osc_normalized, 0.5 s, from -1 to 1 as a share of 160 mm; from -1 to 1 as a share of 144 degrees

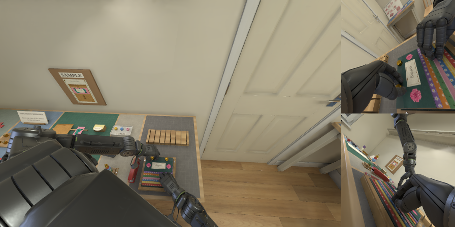R 270 205 39, 17 62 -76, 20 73 65, 0, tips 8 36 101, 17 36 103, 3 42 106, -10 42 102, -23 40 92. L 334 297 49, -1 0 -100, -82 58 0, 10, tips 15 -27 104, 19 -50 104, 5 -50 104, -8 -34 55, -18 -33 49. Base. Head 33 46. Camera 119 45 739, 58 38 -72, 54 -84 0

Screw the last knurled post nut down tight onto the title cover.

[0.000, -0.002, 0.000, 0.000, 0.000, 0.000, 1.00, 0.000, -0.025, 0.006, 0.000, 0.000, 0.000, 0.000, 0.000, 0.000, 0.000, 0.000, 0.000, 0.000, 0.000, 0.000, 0.002, 0.002, 0.002, 0.002, 0.000, -0.254, 1.00, -0.017, 0.021, 0.010, 0.002, 0.003, 0.001, 0.002, 0.001, 0.002, 0.000, 0.000, -0.015, 0.005, 0.000, -0.013, -0.002, -0.001, 0.000, 0.000, 0.000]
